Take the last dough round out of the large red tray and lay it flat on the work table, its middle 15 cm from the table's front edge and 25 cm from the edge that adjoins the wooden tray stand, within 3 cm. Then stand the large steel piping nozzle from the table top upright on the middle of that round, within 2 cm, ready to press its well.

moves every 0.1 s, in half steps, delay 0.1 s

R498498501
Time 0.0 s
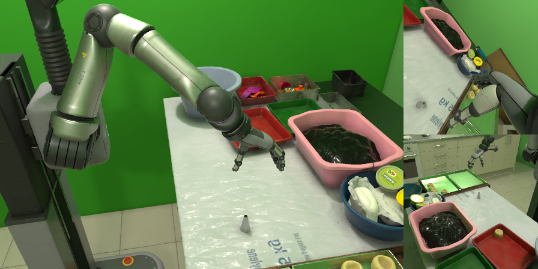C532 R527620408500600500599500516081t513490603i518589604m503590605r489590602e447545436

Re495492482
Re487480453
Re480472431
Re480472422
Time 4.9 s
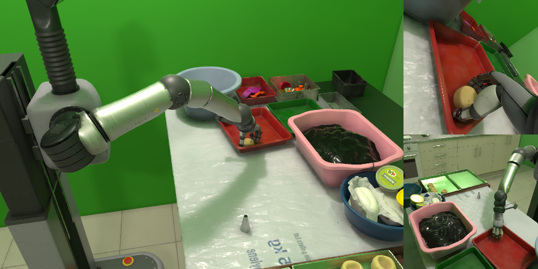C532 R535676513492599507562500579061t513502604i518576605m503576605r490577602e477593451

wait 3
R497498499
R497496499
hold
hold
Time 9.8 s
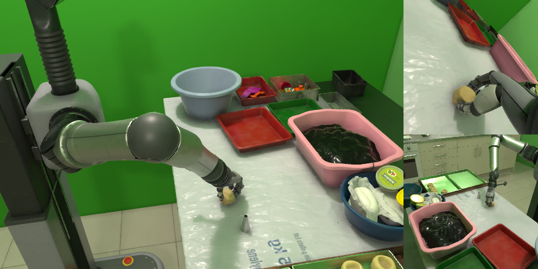C532 R512677445493599507572500570030t513517605i518558605m504561605r490555603e476580379

hold
Rt500501499i500501500m500501500r500501500
Rt499495500i500507501m500506501r500509500
Rt499490500i500513501m500511501r500513500
Rt500488500i500514500m500511500r500516500
Ri500509499
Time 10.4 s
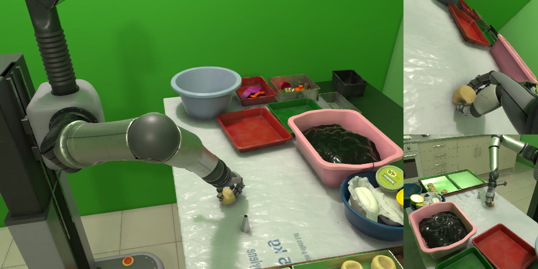C532 R512677445493599507572500570041t513513605i518565606m504567606r489562603e476580379

Rr500507499
hold
hold
R498486501r500501500
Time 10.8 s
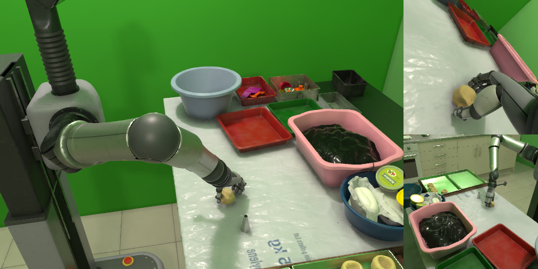C532 R512677445493599507572500570057t513504605i518574605m503574605r489574602e476580379

R498462501
R501436493499498498500
R508416476498492496500
R516422444495484496500
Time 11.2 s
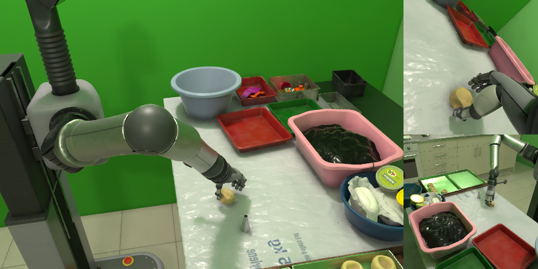C532 R512672445493599507572500570057t513504605i518574605m503574605r489575602e474574380

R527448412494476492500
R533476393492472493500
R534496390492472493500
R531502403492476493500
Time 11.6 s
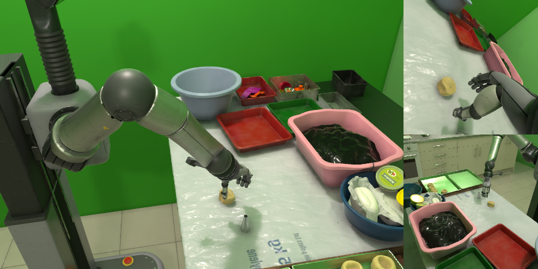C532 R516662432496600504562499578057t513504605i518574605m503574605r489575602e466561385

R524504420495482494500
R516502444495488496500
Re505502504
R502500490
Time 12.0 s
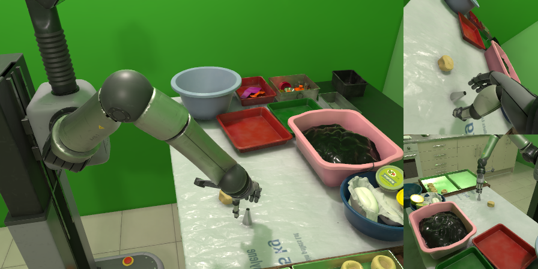C532 R522662416500600500552500586057t513504605i518574605m503574605r489575602e466562384

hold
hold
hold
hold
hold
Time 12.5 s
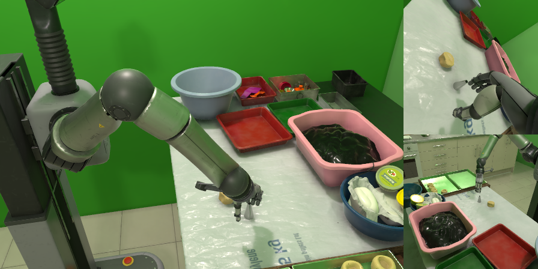C532 R522662415500600500551500586057t513504605i518574605m503574605r489575602e466561384

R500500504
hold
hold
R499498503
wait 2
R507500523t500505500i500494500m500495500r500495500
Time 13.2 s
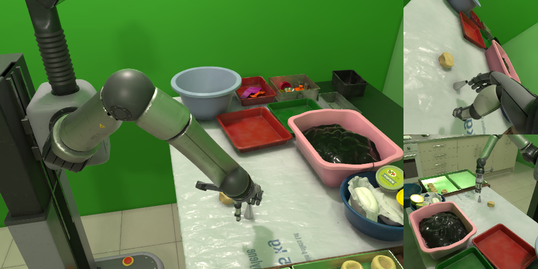C532 R522663415500600500551500586057t513504605i518574605m503574605r489575602e466561385

R515504546
R522520565t500505500
R523536567t500504500i500498500m500499500r500498500
R516552548t499502500i500500501m500499500
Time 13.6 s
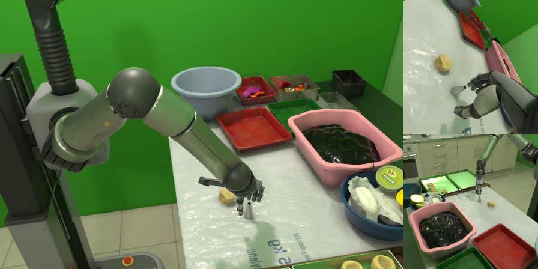C532 R524664422500600500551500586048t513508605i518569605m504569605r489570602e469563388

R507558523
R501552506
R498540501
R498522501i500500499
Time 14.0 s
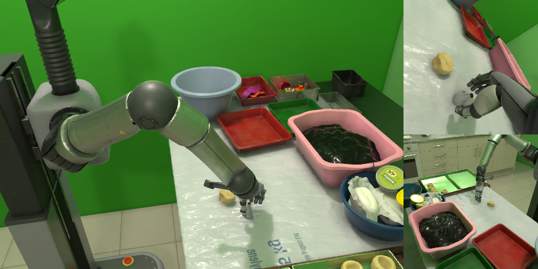C532 R526673427500600500551500586046t512510605i518569606m504569605r489569602e475570389

hold
hold
hold
Rt500504500i500496500m500496500r500496500
Rt500512500i500488500m500488500r500488500
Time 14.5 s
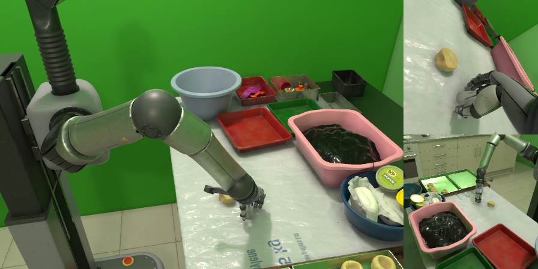C532 R526676427500600500551500586045t512510605i518569605m504568605r489569602e477573388

Ri500488500m500488500r500488500
Rt500511500i500488500m500487500r500488500
R499500503t500502500i500499500m500499500r500494500
Rt501505498i500497499m500498499r500495500
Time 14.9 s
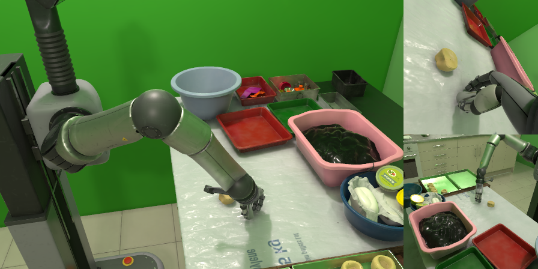C532 R526676427500600500551500586019t512523605i518555605m504554606r489555602e477573388

R499496503t501505498r500496500
R498480501t501505499i500497500m500497500e493488499
R497462504t500504500i500497500m500497500r500498500
R491440509
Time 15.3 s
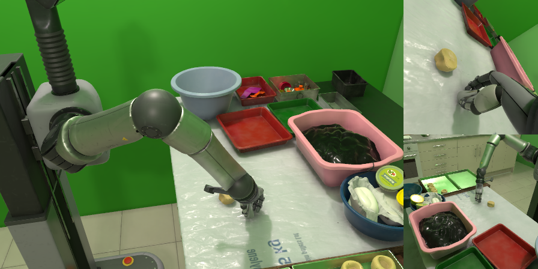C532 R526675427500600500551500586017t513525604i518555605m503555606r489550602e475571388

R483426520i500497499m500497499r500499500
R464438543t500505499i500497499m500497499r500498500
R447460563
R442484570
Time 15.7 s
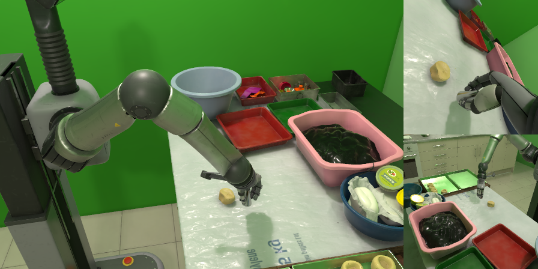C532 R524665431501600500551500586017t513524604i518554605m503554606r489549602e471563391

R444496567
R454508555
R465514541
R479512524
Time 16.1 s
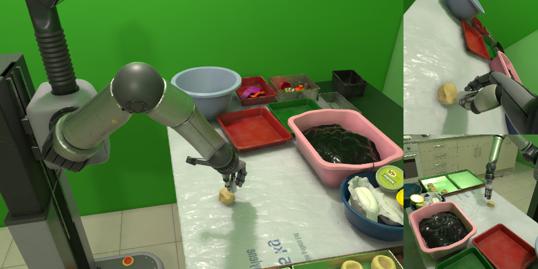C532 R514663442500600500552500586017t513524604i518553605m503554606r489548602e470561391

R490506512
hold
hold
hold
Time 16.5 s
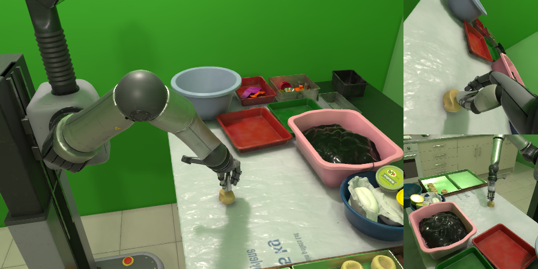C532 R512665445500600500551500586017t513524604i518553605m503554606r489548602e471564389

R498510501
R498520501
R498522501
R501518502
R499510503
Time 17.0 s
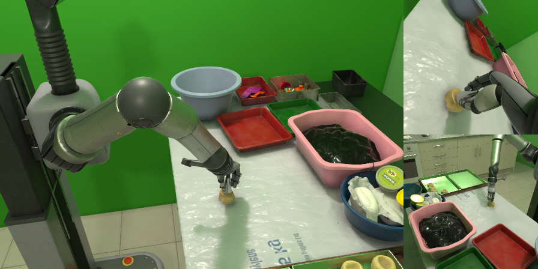C532 R512668445500600500551500586017t513524604i518553605m503554606r489548602e472567387

hold
hold
Rt499506499m500497499
hold
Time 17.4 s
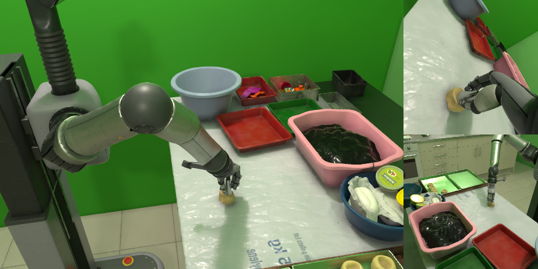C532 R512669445500600500551500586017t513524604i518553605m503554606r489548602e473569386

Rt499504499i500498500m500498499
Rt500501500i500499500m500499500
R498496501t501499500i500501500m500501500r500501500
R498492501t501498500i500502500m500502500r500503500
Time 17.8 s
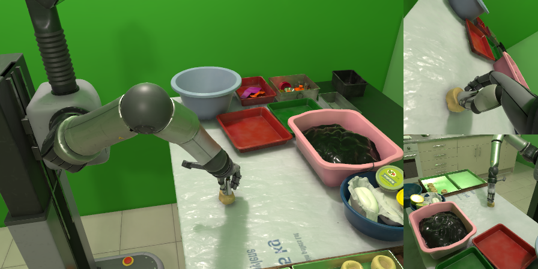C532 R512669445500600500551500586017t512524605i518554605m503554606r489548602e473569386

R499486503t500497500i500504500m500504500r500504500
R499472503t500496500i500505500m500505500r500505500
R499458503t500489500i500512500m500512500r500516500
R498432501t500487499i500513500m500513499e460430545
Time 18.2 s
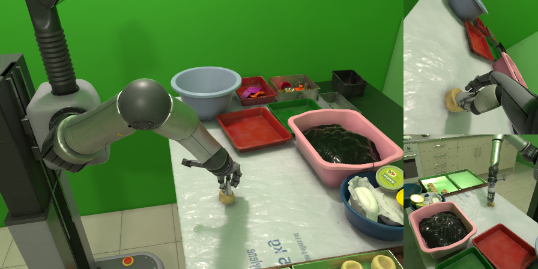C532 R512667445500600500551500586024t513521605i518557605m503558606r489552602e472566387

R498410501e442414561
R498392501t500494500r500508500e424408575
R498388501t500498500e415416580
R498400501e425436568
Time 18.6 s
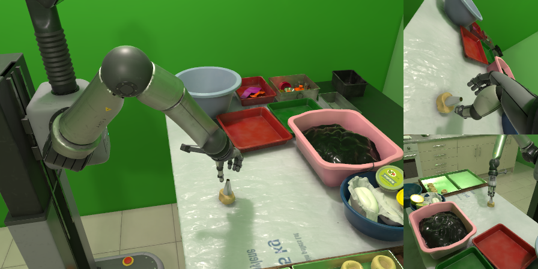C532 R512653445500600500551500586049t513509604i518570605m503571605r489567602e463553396

R498422501
R498454501
hold
R501494502
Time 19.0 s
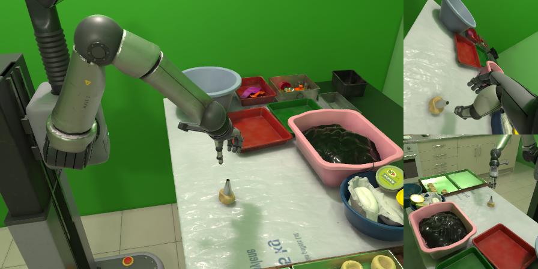C532 R512638445500600500551500586050t513508604i518570605m503571605r489571602e451543406

hold
hold
hold
hold
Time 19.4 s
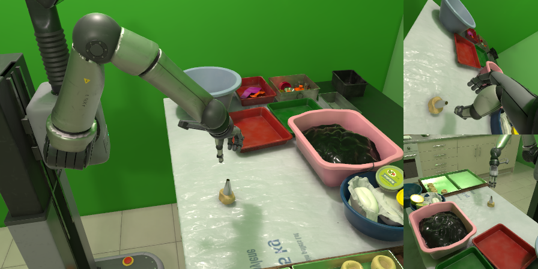C532 R512638445500600500551500586050t513508604i518570605m503571605r489571602e451543407

hold
hold
hold
hold
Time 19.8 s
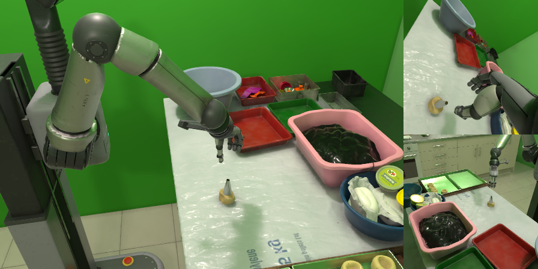C532 R512638445500600500551500586050t513508604i518570605m503571605r489571602e451543407

hold
hold
hold
hold
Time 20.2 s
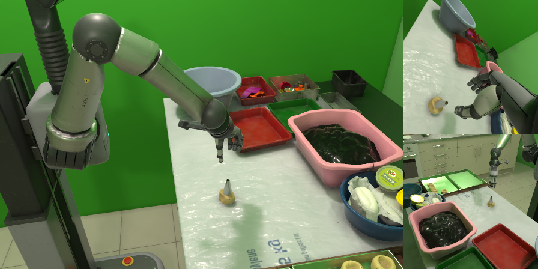C532 R512638445500600500551500586050t513508604i518570605m503571605r489571602e451543407

done
